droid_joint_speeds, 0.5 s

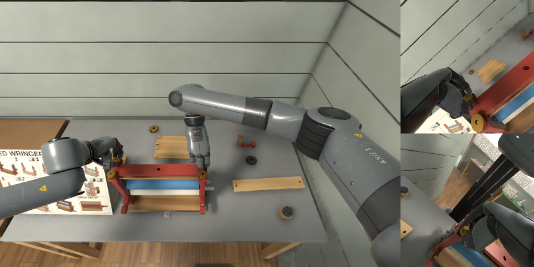R joints 69 22 -73 74 104 -103 -120, 479 -7 284, 0 -1 -100, -99 -11 0, 16, tips 16 31 123, 25 64 124, 6 62 123, -13 40 62. L joints 7 86 -45 130 22 -44 70, 473 289 288, 0 0 -100, -100 8 0, 15, tips 18 -35 121, 25 -65 124, 6 -68 124, -13 -40 58. Torso joints 861. Base. Head 0 50. Camera 128 1 851, 64 0 -77, 0 -100 0

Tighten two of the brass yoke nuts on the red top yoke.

[-0.15, 0.26, 0.13, 0.23, 0.10, 0.41, 0.73, 0.98, -0.001, -0.004, 0.000, 0.000, 0.000, 0.000, 0.000, 0.000, 0.000, 0.000, 0.002, -0.008, 0.73, 0.28, -0.56, -0.13, 1.69, 0.68, -2.22, 1.00, -0.001, 0.000, 0.000, 0.000, 0.000, 0.000, 0.000, 0.002, 0.000, 0.000, -0.003, -0.002, 0.000, 0.000, 0.000, 0.000, 0.00, 0.00]
